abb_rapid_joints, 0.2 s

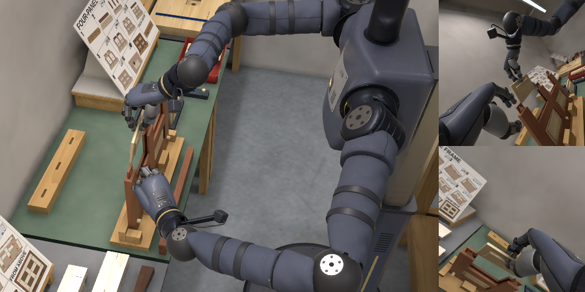R joints 83 0 -79 83 36 -92 79, 597 102 1161, 14 -1 -99, 99 -5 14, 1, tips 15 38 124, 24 54 125, 6 55 125, -10 43 56, -22 42 51. L joints 44 74 -63 97 -4 35 73, 538 258 1113, 39 -60 -70, -38 58 -72, 35, tips 15 -22 125, 24 -72 126, 6 -72 125, -9 -40 66, -21 -39 60. Torso joints 830. Camera 353 1106 2125, 3 -71 -71, -99 -9 5
T_ROB_R: MoveAbsJ [82.6,0.1,-79.5,82.8,36.2,-92.5,79.0], vmax, fine, tool0;
T_ROB_R: g_MoveTo 1.3;
T_ROB_R: Set_thumb [14.8,38.0,124.3];
T_ROB_R: Set_index [23.8,54.0,125.0];
T_ROB_R: Set_middle [6.4,54.7,124.9];
T_ROB_R: Set_ring [-10.0,43.2,55.9];
T_ROB_R: Set_little [-22.2,42.0,51.0];
T_ROB_L: MoveAbsJ [44.2,74.3,-62.6,97.4,-4.1,35.2,73.3], vmax, fine, tool0;
T_ROB_L: g_MoveTo 34.9;
T_ROB_L: Set_thumb [14.7,-21.9,124.6];
T_ROB_L: Set_index [23.7,-71.9,125.9];
T_ROB_L: Set_middle [6.4,-71.8,125.4];
T_ROB_L: Set_ring [-9.5,-40.0,65.7];
T_ROB_L: Set_little [-21.3,-38.7,59.5];
Set_torso [830.2];

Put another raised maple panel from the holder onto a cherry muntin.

T_ROB_R: MoveAbsJ [82.6,0.5,-80.8,86.3,32.8,-93.9,82.2], vmax, fine, tool0;
T_ROB_R: g_MoveTo 0.0;
T_ROB_R: Set_thumb [16.3,49.0,120.8];
T_ROB_R: Set_index [22.1,48.7,123.4];
T_ROB_R: Set_middle [5.8,49.8,123.0];
T_ROB_R: Set_ring [-10.0,43.4,55.9];
T_ROB_R: Set_little [-21.9,42.0,51.0];
T_ROB_L: MoveAbsJ [44.2,74.3,-62.6,97.4,-4.2,35.1,73.3], vmax, fine, tool0;
T_ROB_L: Set_thumb [14.9,-21.5,124.7];
T_ROB_L: Set_index [23.6,-71.1,126.1];
T_ROB_L: Set_middle [6.3,-71.3,125.3];
T_ROB_L: Set_ring [-9.5,-40.0,65.9];
T_ROB_L: Set_little [-21.2,-38.7,59.5];
